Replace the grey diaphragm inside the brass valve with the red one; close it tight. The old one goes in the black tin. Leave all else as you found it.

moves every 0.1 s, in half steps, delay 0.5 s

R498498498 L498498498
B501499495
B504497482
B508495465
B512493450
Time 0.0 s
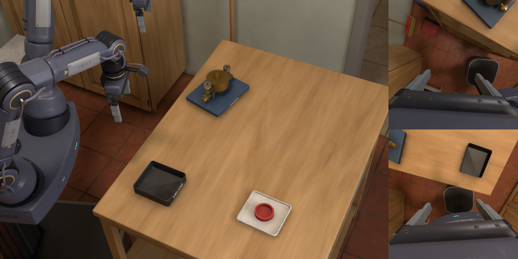C548 R425791542500600500487500401110e375714484 L436795651500600500487500401110e368714619

B514491440
B516490434
B515490436
B513491442
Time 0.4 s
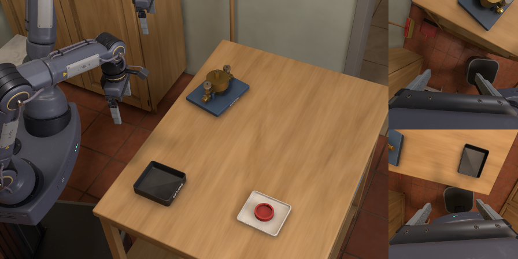C548 R426791537500600500484500401110e375714483 L441795647500600500484500401110e370714618

B511493451
B508495466
B504498484
hold
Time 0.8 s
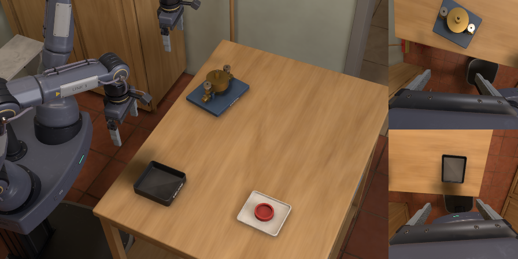C548 R430791518500600500468500405110e370714472 L462795623500600500468500405110e389714605

hold
hold
hold
hold
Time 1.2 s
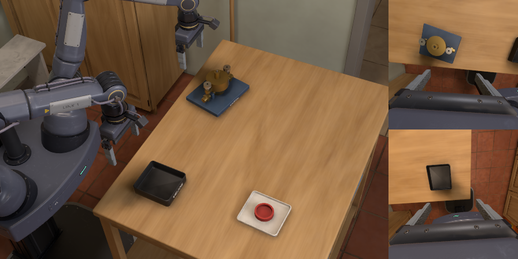C548 R431791499500600500454500411110e364714463 L478795598499600500454500411110e402714593

hold
hold
R487500485500500500460 L502502496500520500500
R477500466500500500460 L507506495500544500500
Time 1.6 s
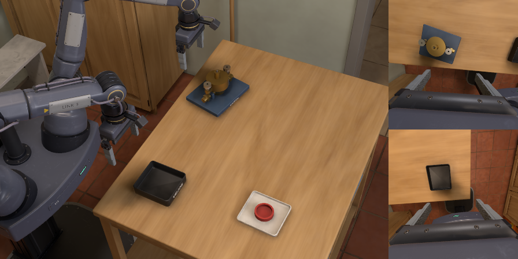C548 R430791499500600500454500411110e364714463 L478795599500600500454500411110e403714592

R467502443500500500460 L513512491500568500500
R457504427 L517516490500590498500
R451504421500500500460 L519518490500600498500
R450504417500500500460 L521518490500606500500
R450504417 L521518488500606500500
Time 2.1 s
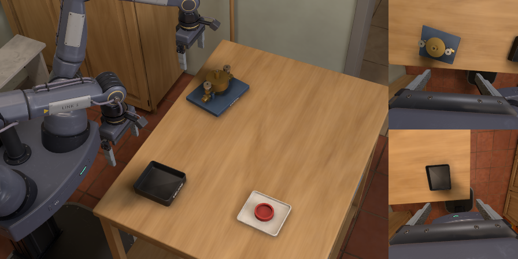C548 R430791498499600500454500411110e363713462 L478795599500600500449500414110e403714592

R452504419 L521518488500602498500
R453502421 L521518488500604498500
R457502427 L521518488500604500500
R467502447 L521518488500602500500
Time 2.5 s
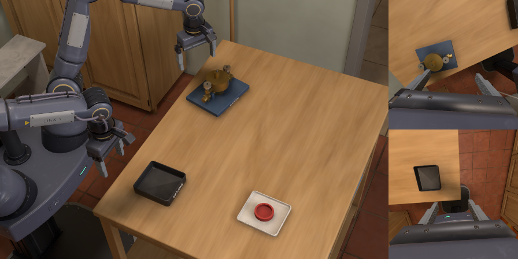C548 R422792484500600500454500411066e352711455 L482799597500600500409500459110e407716593

R477502464 L519520490500604498460
R488500483 L515522493500600498460
L511522493500596500460
L504516496500574500500
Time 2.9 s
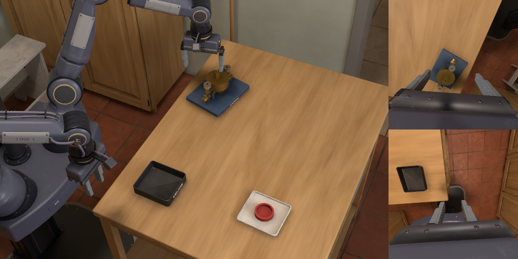C548 R412793466500600500454500411040e339710450 L487803594500600500407500536110e413719594

L500510498500546500500
L498504500500522500460
R498500500500500498500 L498500500498508500460
L498498500498502500467
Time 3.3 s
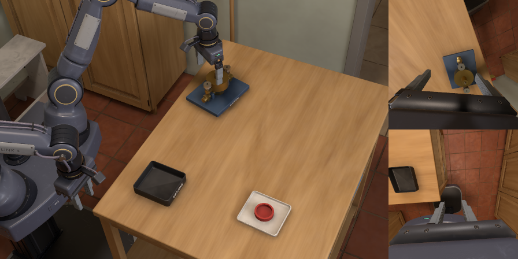C548 R407794458500600500454500411040e333710449 L491807592500600500449500586110e418723596

hold
hold
hold
hold
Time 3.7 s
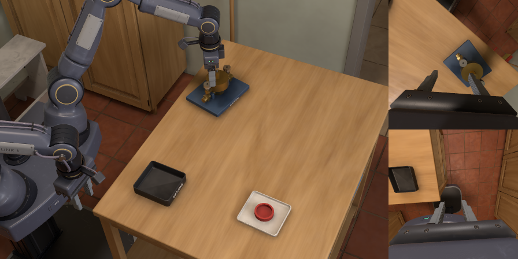C548 R407794458499600500454500411040e333710449 L493811592499600500495500600068e420725597

L496498498
R494498499 L494496497
hold
hold
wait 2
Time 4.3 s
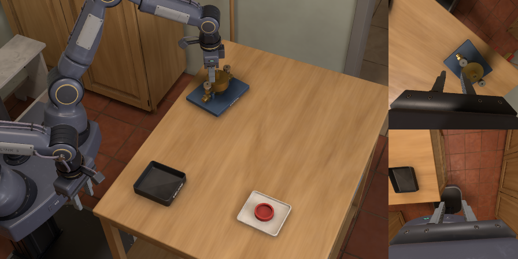C548 R407794458500600500454500411040e333710449 L493811592499600499496501600035e420725598

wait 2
L488502517e492504521
L483510534502500498500e484510537
L480534542e490516539
L483556532e501520532
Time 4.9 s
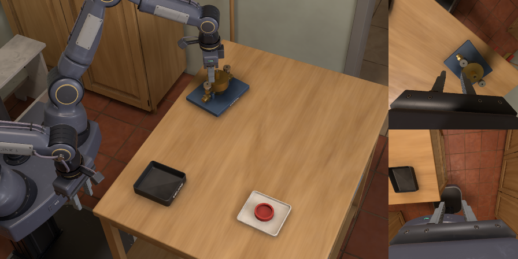C548 R407794458500600500454500411040e332710449 L492811592499600499496501600035e419724597

L488562519
L493554505
L496538500
L498526500500500500465
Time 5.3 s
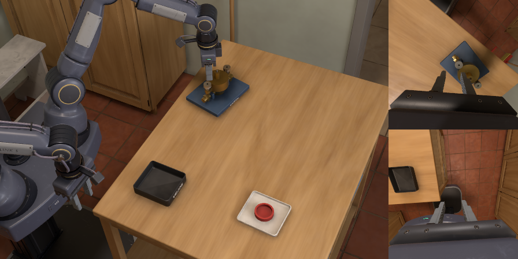C548 R407794458500600500454500411040e333710449 L490813596500600500496500600035e418725601

L498512500
hold
hold
hold
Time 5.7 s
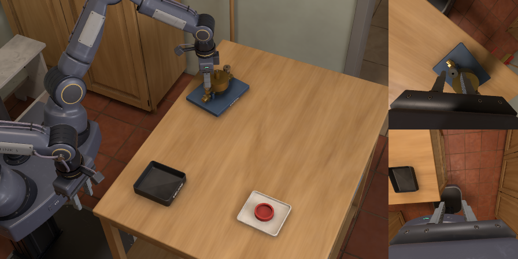C548 R407794458500600500454500411040e333710449 L489825600500600500496500600035e419729606

hold
L498498500500492498500
L498498500500452500500
L498498500500410500500
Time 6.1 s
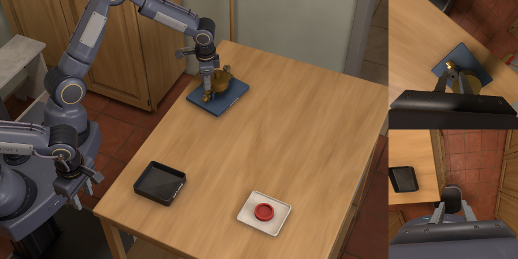C548 R407794458500600500454500411040e333710449 L489828600500600500496500600027e421731607

L498498502500390500500
L498498502500390500500
L498498502502390500500
L496498502500386500500
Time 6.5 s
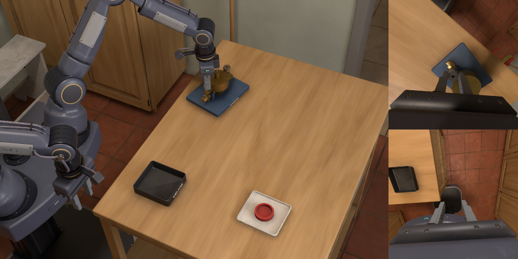C548 R407794458500600500454500411040e332710449 L489828600500600500490500599026e421731607

L496498502500386500500
L496498502500388500500
L496498502500386502500
L496498502500386502500
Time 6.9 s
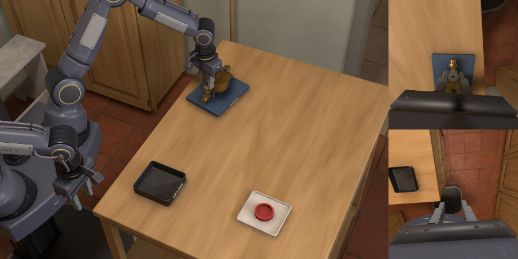C548 R407794458500600500454500411040e332710449 L489828600500600500422500562026e421729603

L496498502500386502500
L496498502500388502500
L496498502500386502500
L496498502500386502500e505498488
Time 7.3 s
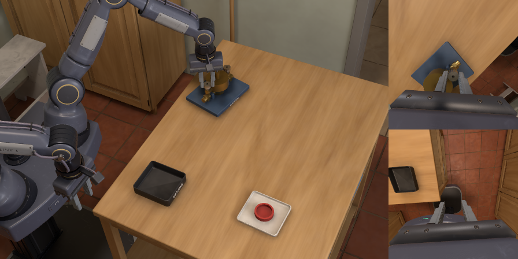C548 R407794458500600500454500411040e332710449 L489828600500600500400500494026e422727599

L496498502500388502500
L496498500500388502500
L496498500498388500500
L496496500498386500500
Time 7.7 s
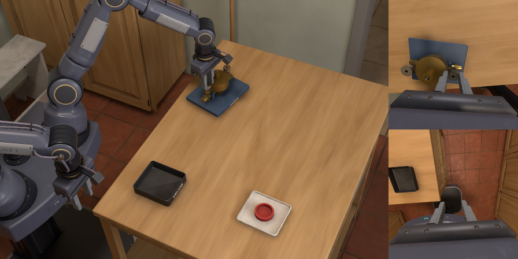C548 R407794458500600500454500411040e332710449 L489828600500600500447500415026e423726595

L496496500500386500500
L496496500500390500500
L496496500500390500500
L496496500498390500500
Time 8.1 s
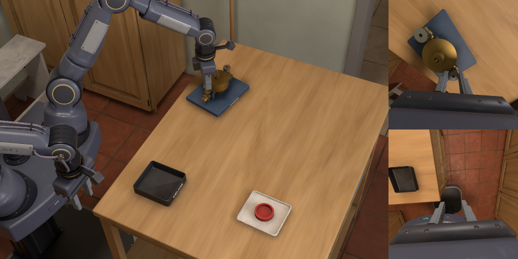C548 R407794458500600500454500411040e332710449 L489828600500600500527500404026e424725592

L496496500498386500500
L496496500500388500500
L496496500500386500500
L496496500500388500500
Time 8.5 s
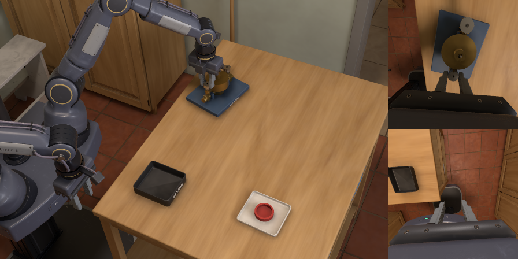C548 R407794458500600500454500411040e332710449 L489828600500600500590500456026e425724588

L496496500500388500500
L498496500500388502500e508502477
L498496500500390502500
L498496500500390500500
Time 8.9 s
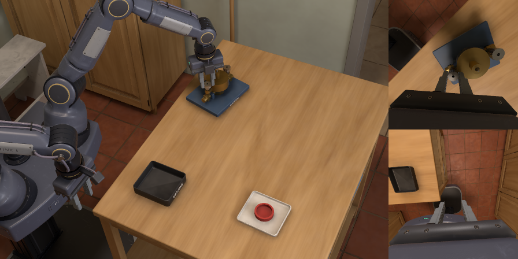C548 R407794458500600500454500411040e332710449 L489828600501600499592500538026e426724583

L498498500500406500500
L496498502500424500500e516510455
L496498502500432500510e525518432
L498498502500452500508e524520438
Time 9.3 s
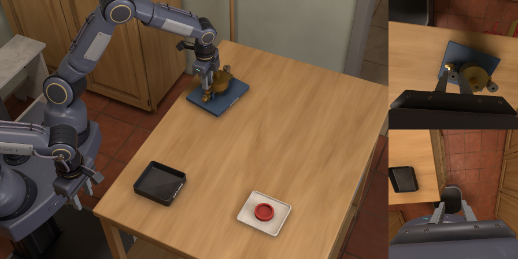C548 R407794458500600500454500411040e332710449 L489828600500600500535500594026e428724577

hold
L498496502502496500500
L496498500
hold
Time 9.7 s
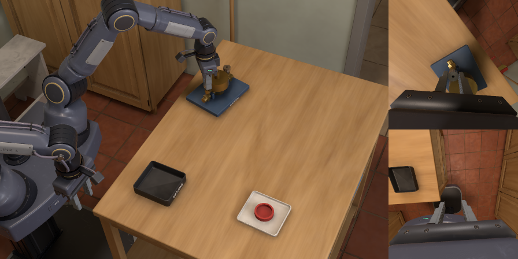C548 R407794458500600500454500411040e332710449 L489828600500600500469500595026e431725570

hold
L498498500500508500500e502504496
L498498500500550500500e502502498
L498498500500594500500
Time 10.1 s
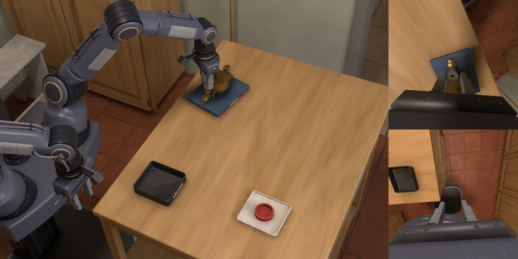C548 R407794458500600500454500411040e332710449 L489827600500600501454500589034e433727562

L498500500500614500500
L498500500500618500500
L498498500500620500500
L498496500500622500500
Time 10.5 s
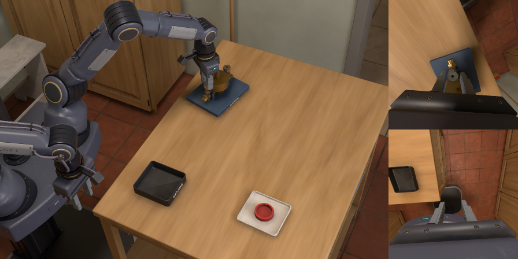C548 R407794458500600500454500411040e332710449 L489828600500600501456499590034e434728562

L498498500500618500500
L498498498498618500500
L498498498500618500500
L498498500500616500500
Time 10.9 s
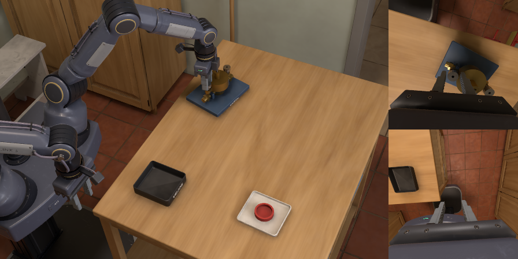C548 R407794458500600500454500411040e332710449 L489828600500600500542499591034e432726567

L498498500500618500500
L498498500500618500500
L496498500500618500500
L496498500500620500500
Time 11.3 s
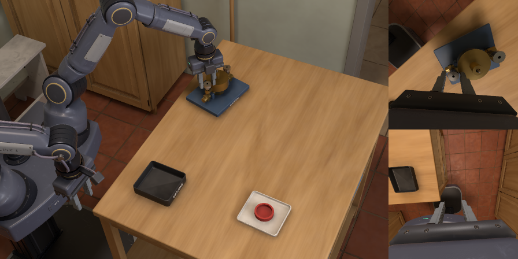C548 R407794458500600500454500411040e333710449 L489828600500600500597500524034e429724575

L498498500500620500500
L498498500500616500500
L498498500500620500500
L498498500500620500500
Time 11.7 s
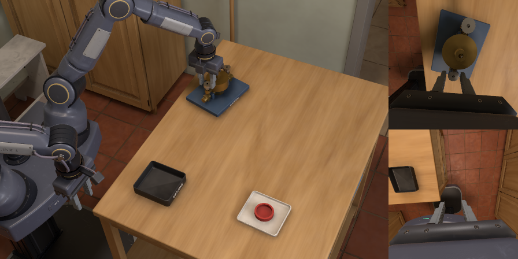C548 R407794458500600500454500411040e333710449 L489828600500600500580500440034e427724582

L498498500500618500500
L498498500500616500500
L496498500500620500500
L498498500500620500500
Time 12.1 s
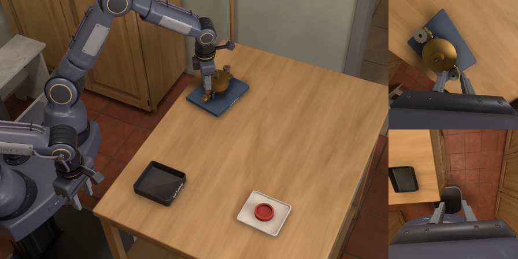C548 R407794458500600500454500411040e333710449 L489828600500600500504500400034e426724587

L498500500500618500500
L498500500500620500500
L498498500500618500500
L498498500500620500500
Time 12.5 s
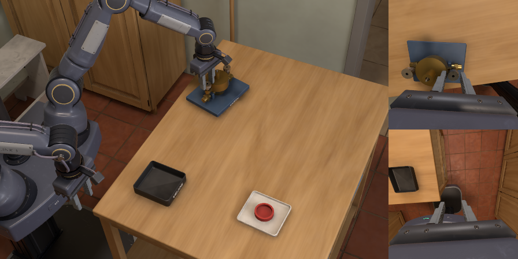C548 R407794458500600500454500411040e333710449 L489828600499600500425500434034e424725591

L498498500500616498500
L496498500500620500500
L496498500500618500500
L498498500500610500466
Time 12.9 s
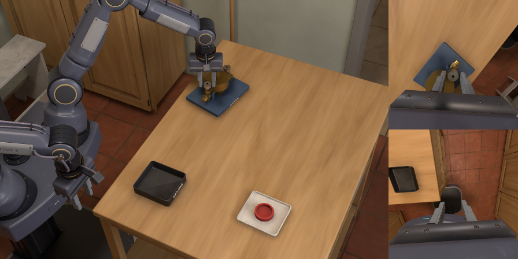C548 R407794458500600500454500411040e333710449 L489828600499600500402499518034e424726596

L498498498500570500500
L498498498500526500500
hold
hold
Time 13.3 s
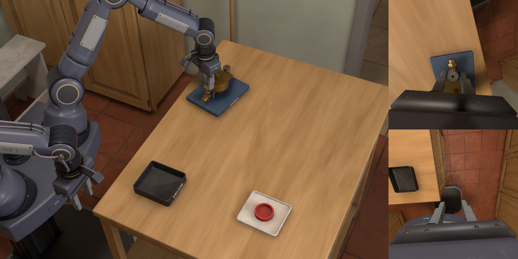C548 R407794458500600500454500411040e333710449 L489828600500600501442499581034e422727599

hold
hold
hold
L498498500500450500500
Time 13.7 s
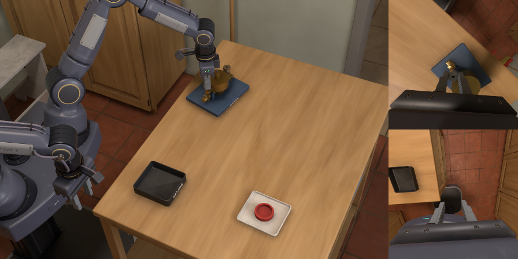C548 R407794458500600500454500411040e333710449 L489828600500600501492499600024e422728602

L498498502500400500500
L498498502500382498500
L498498502500382498500
L498498502500380500500
L498498502500380500500
L496498502500380500500
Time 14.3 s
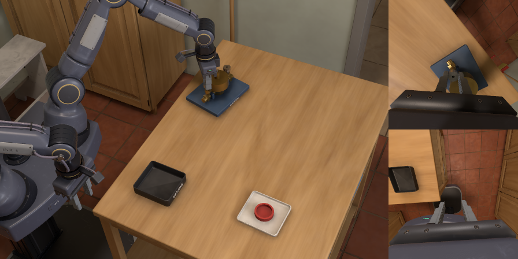C548 R407794458500600500454500411040e333710449 L489828600500600501467499594024e422728601

L496498502500380500500
L496498502500382500500
L496498502500382500500
L496498502500382500500
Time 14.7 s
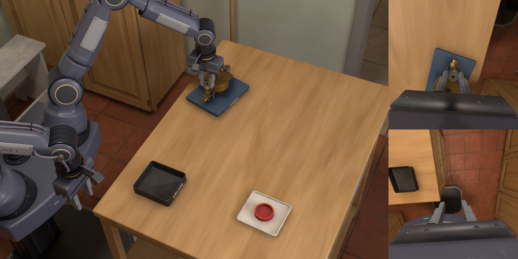C548 R407794458500600500454500411040e333710449 L489828600500600500406500534024e423727597

L496498502500382500500
L496498502500382500500
L496498502500378500500
L496498502500380500500
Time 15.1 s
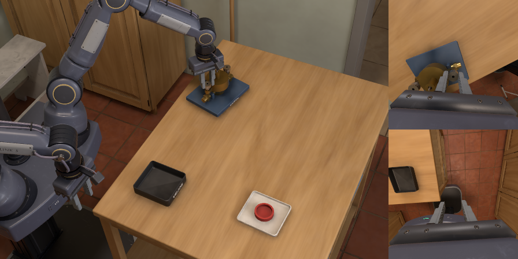C548 R407794458500600500454500411040e332710449 L489828600500600500409500458024e424725593

L496498500500382500500
L496498500500380500500
L496498500500380500500
L496498500500380500500
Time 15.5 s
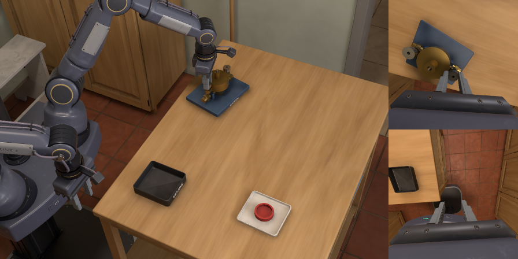C548 R407794458500600500454500411040e332710449 L489828600500600500474500403024e425725589

L496498500500378500500
L496498500498380500500
L496498500498380500500e506502478
L496498500500382500500
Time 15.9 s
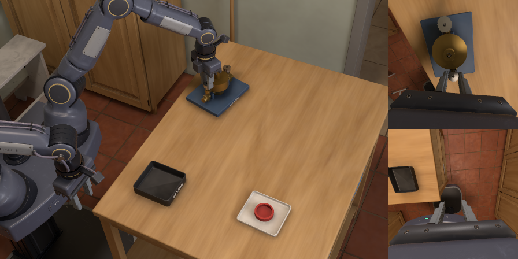C548 R407794458500600500454500411040e332710449 L489828600500600500559500419024e426724584

L496498500500382500500
L496498500500378500500
L498498500500382500500
L498498500500380500500
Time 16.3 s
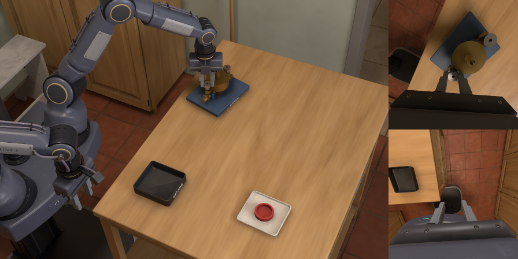C548 R407794458500600500454500411040e332710449 L489828600500600500600500507024e428724578

L498498500500382500500
L498498500500380500500
L498498502500390500510e521522450
L498498502500432500500
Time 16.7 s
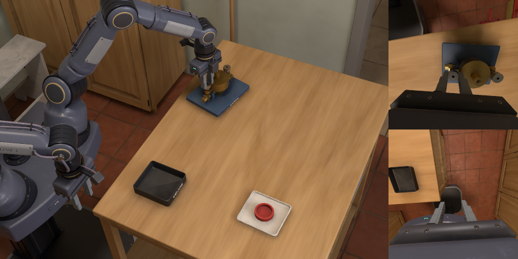C548 R407794458500600500454500411040e332710449 L489828600501600500567500574024e430725572

L498498502500476500500
hold
hold
hold
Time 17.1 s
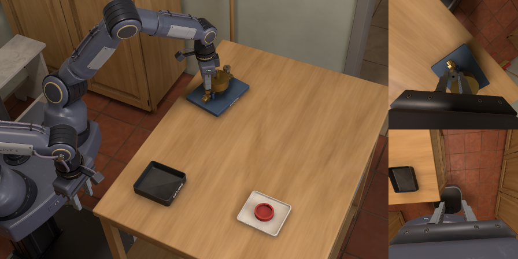C548 R407794458500600500454500411040e332710449 L489828600501600500474500596024e433727563

L498498500500550500500
L498498500500600500500
L498498500500618500500
L498498500500618500500
L498498498500618500500
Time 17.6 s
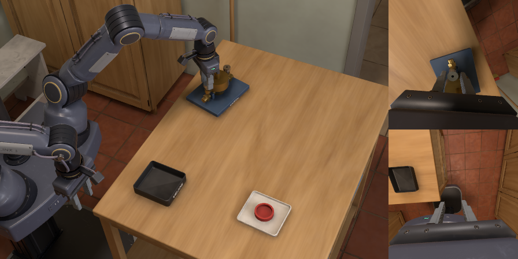C548 R407794458500600500454500411040e332710449 L489828600500600500454500589034e435729559

L498498500500618500500
L498498500500616500500
L498498500500620498500
L496498498500618500500
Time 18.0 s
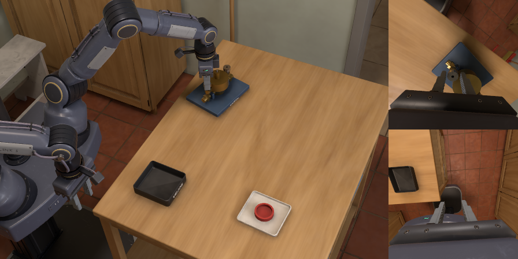C548 R407794458500600500454500411040e332710449 L489828600500600500511500599034e432727565

L496498500500618500500
L498498500500620500500
L498498500500622500500
L498498500500620500500
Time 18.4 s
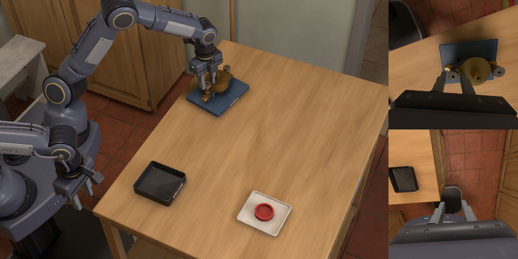C548 R407794458500600500454500411040e332710449 L489828600500600500578500563034e430725573

L498498500500618500500
L498498500500618500500
L498498500500618500500
L498498500500620500500
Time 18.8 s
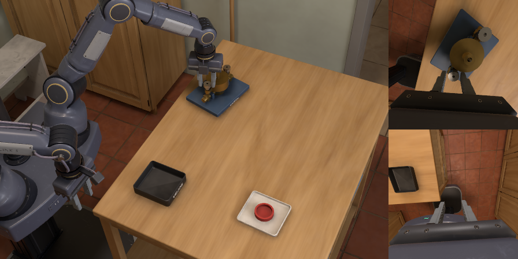C548 R407794458500600500454500411040e332710449 L489828600500600500595500469034e427724580

L496498500500622500500
L496500500500618500500
L498500500500620500500
L498498500500620500500
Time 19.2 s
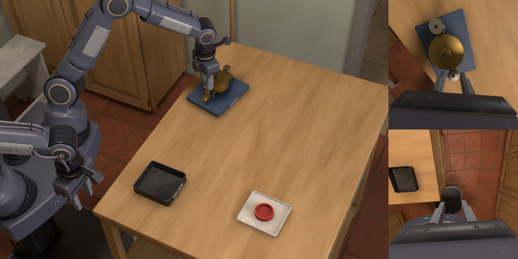C548 R407794458500600500454500411040e332710449 L489828600500600500536500407034e426724585

L498496500500620500500
L498498500500620500500
L498498500500620500500
L498498500500618500500
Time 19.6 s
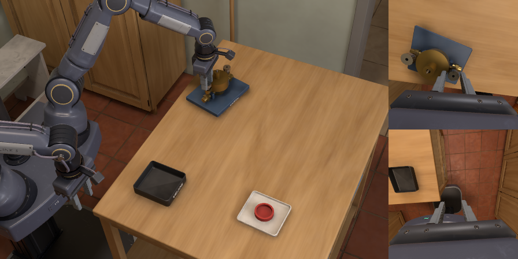C548 R407794458500600500454500411040e332710449 L489828600500600500450500413034e425725590

L498498498500618498500
L498500498500618498500
L498498500500610500466
L496498500500570500500
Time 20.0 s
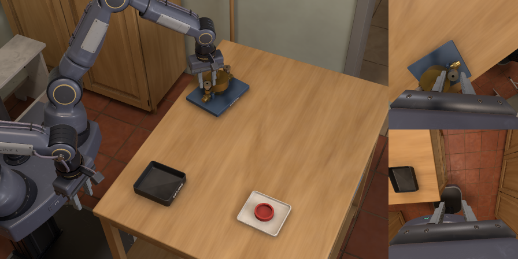C548 R407794458500600500454500411040e332710449 L489828600499600500403499475034e424726594

L496498500500526500500
hold
hold
hold
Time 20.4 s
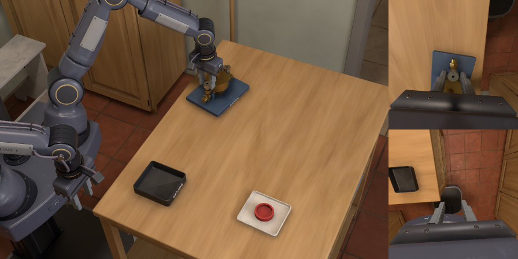C548 R407794458500600500454500411040e332710449 L489828600500600501426500568034e422727598

hold
hold
L498498502500450500500
L498498502500400500500
